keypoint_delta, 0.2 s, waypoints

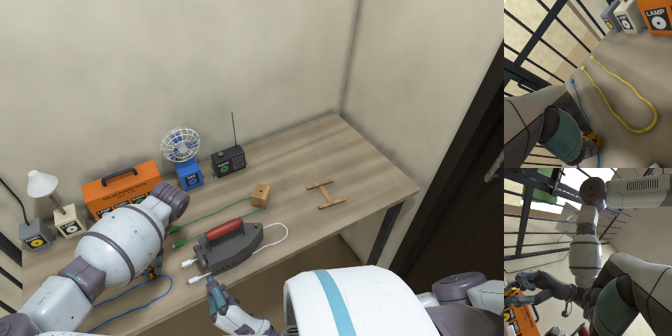R -146 814 379, -46 -3 89, -43 -87 -26, 0, tips 30 54 100, 26 60 154, 8 54 93. L -342 891 449, 10 97 -23, 91 0 41, 1, tips 21 -42 153, 24 -71 155, 8 -54 93. Camera 927, -4 73 68, 100 6 0

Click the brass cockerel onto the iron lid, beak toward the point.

R500500500t500500500i500498500m500500500 L500500500496500498504500502t500497499i501504499m500500499
